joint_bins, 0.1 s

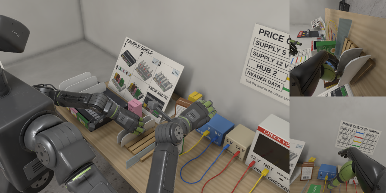R joints -13 61 23 130 -146 46 -119, 482 -370 262, 64 26 -73, 76 -35 54, 96, tips 15 -12 123, 21 106 124, 4 106 125, -13 107 122, -28 104 102. L joints 46 11 -71 102 26 -54 -35, 458 -135 70, 71 -9 -70, 18 98 5, 9, tips 15 -35 124, 24 -59 125, 6 -58 125, -10 -40 66, -22 -39 59. Torso joints 472. Base. Camera -190 -676 887, 63 49 -61, 62 -79 0

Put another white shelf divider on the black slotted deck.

128 128 128 128 128 128 128 255 128 128 128 128 128 128 128 128 128 128 128 128 128 128 128 128 128 128 128 128 128 128 24 128 128 128 128 128 128 128 128 128 128 128 128 128 128 128 128 128 128 128
